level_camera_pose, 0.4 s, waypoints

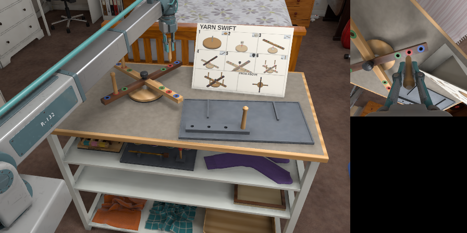R -51 604 1267, 0 100 0, 87 0 49, 15. Base. Camera 778, -2 62 78, 100 4 0
R487651567500600500587500549015 B500500500

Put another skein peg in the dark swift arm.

R488658568499600500587501549000
